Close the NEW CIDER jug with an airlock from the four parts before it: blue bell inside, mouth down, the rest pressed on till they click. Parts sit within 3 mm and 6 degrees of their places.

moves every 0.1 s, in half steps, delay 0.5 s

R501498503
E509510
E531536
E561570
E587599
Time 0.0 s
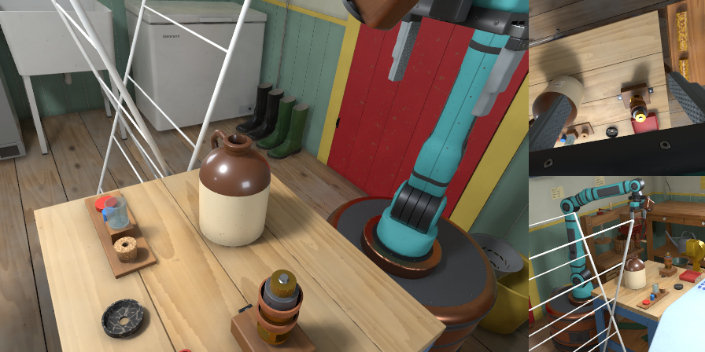C534 R558535354500600500554500416110

E600613
E594607
E570580
hold
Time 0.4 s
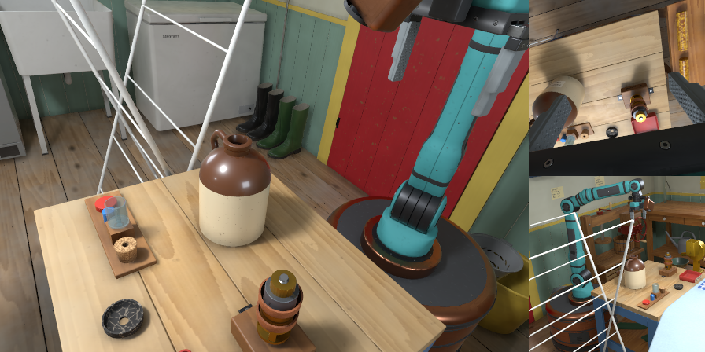C534 R558535354500600500554500416110

hold
hold
hold
hold
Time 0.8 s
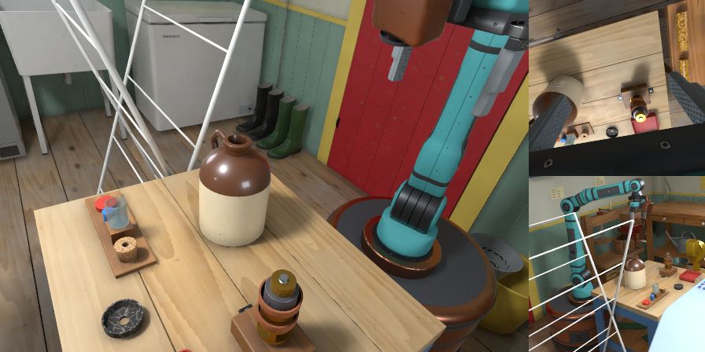C534 R558535354500600500554500416110

hold
hold
R488500504500500500460
R472506506500502500460
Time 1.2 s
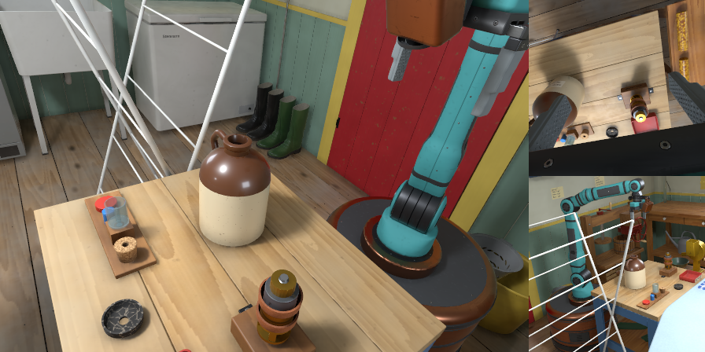C534 R558535354500600500554500416110

R440514511499506502460
R417522515498512503468
R393526520496520507500
R381530520495528509500
R376532522495536513500
R375532523496540513500
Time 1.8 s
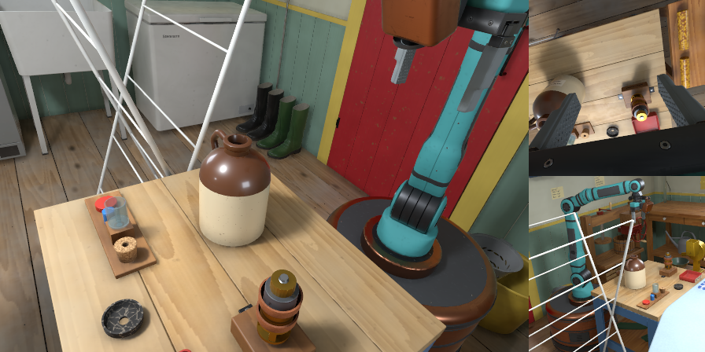C534 R555535354500600500554500416076

R375530523496542516500
R374530522497540516500
R373534523498540516500
R375538523499542516500
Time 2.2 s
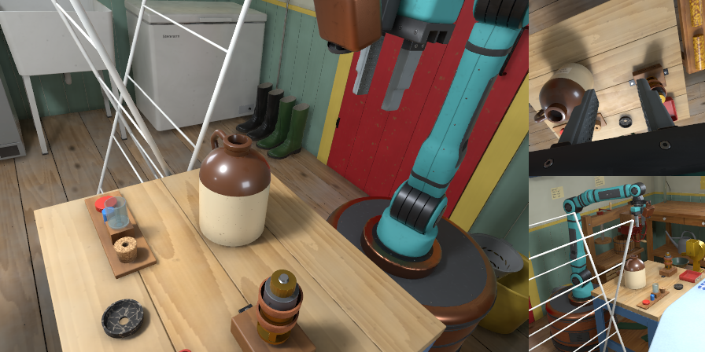C534 R538540356497600498544500410044

R377542523500542516500
R378542523501542516500
R380546523502542516500
R381550523503542516500
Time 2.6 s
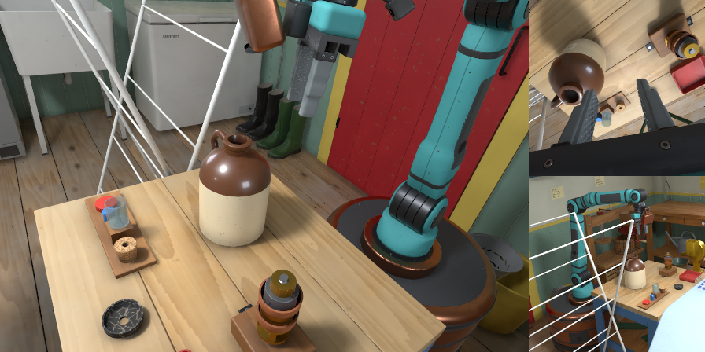C534 R515546360489599497520500402044

R386558522504540516500
R390562521505540515500
R393568519506540515500
R397574519505542515500
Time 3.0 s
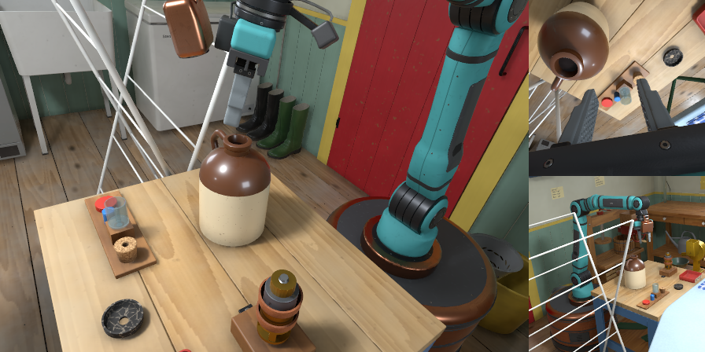C534 R492554364480598501495500400044

R405582516506542515500
R413590517507542514500
R424598515509540511500
R434604512508536509500
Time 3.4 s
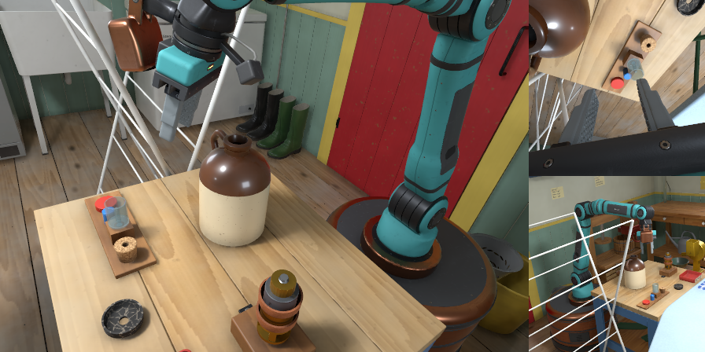C534 R471564368473596509469500405044

R449606508506528508500
R464600504505520506500
R479576503
R489552500
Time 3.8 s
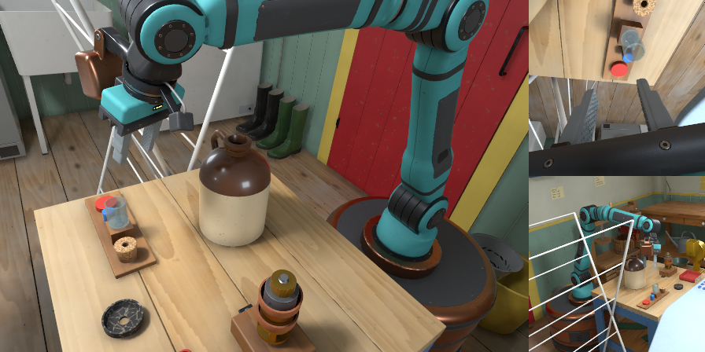C534 R453579371469593520446500416044

R497524500
hold
hold
hold
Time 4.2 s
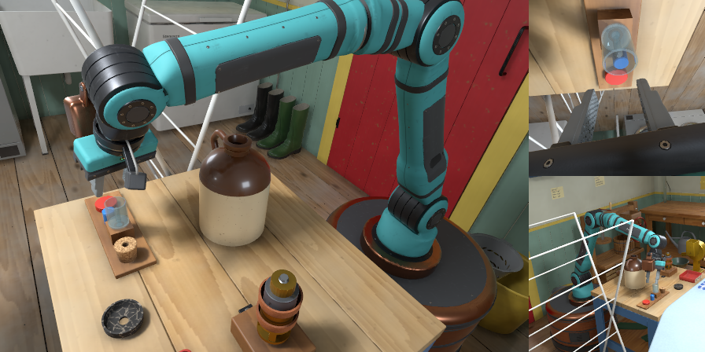C534 R442599373469590530430500428044

R501498501
hold
R503496503
hold
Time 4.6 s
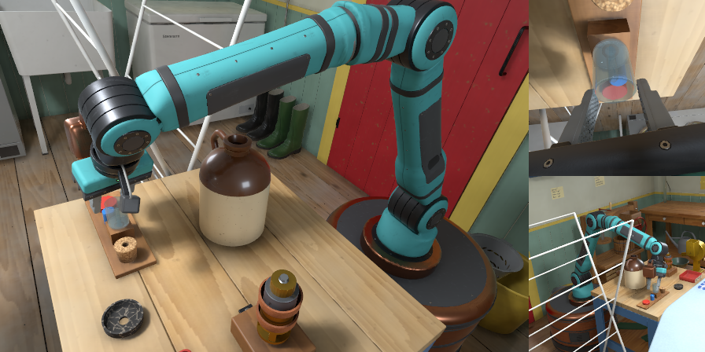C534 R441606373469590531429500429044

hold
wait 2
R499504501
R496510504
R489522508501502501500
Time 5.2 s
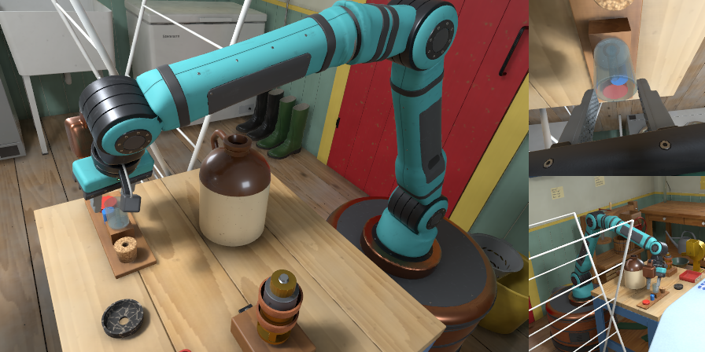C534 R441606373469590531429500429044

R486526511
R486526511
R490518510499500501500
R496508507
R500502503
hold
